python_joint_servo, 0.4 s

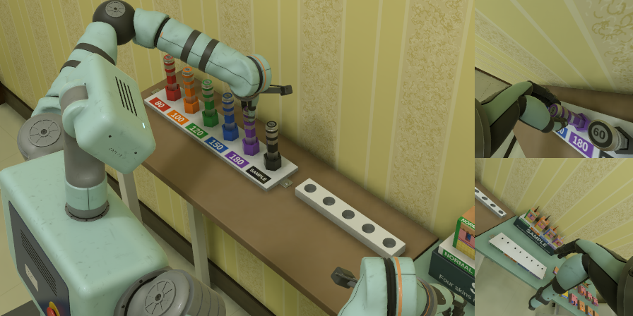R joints 129 134 -83 118 139 -107 47, 317 -472 329, 0 0 -100, 100 0 0, 81, tips 13 -10 103, 18 89 104, 3 90 105. L joints 107 63 -99 103 112 -115 165, 538 266 124, 0 0 -100, -41 -91 0, 23, tips 13 -21 105, 20 -56 106, 6 -57 106. Torso joints 224. Base. Camera -212 -875 1237, 39 63 -67, 82 -57 -5
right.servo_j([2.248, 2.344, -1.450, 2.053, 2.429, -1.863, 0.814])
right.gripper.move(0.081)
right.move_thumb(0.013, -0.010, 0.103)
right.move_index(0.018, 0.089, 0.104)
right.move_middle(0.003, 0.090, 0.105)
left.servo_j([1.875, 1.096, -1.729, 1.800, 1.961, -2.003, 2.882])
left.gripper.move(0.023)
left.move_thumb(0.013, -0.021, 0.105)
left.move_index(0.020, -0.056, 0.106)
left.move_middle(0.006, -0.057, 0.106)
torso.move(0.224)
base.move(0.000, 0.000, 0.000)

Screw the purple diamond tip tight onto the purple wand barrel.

right.servo_j([2.248, 2.345, -1.449, 2.054, 2.429, -1.864, 0.815])
left.servo_j([1.689, 1.298, -1.519, 1.990, 1.567, -1.659, 2.192])
left.gripper.move(0.007)
left.move_thumb(0.013, -0.030, 0.103)
left.move_index(0.020, -0.052, 0.105)
left.move_middle(0.005, -0.053, 0.104)
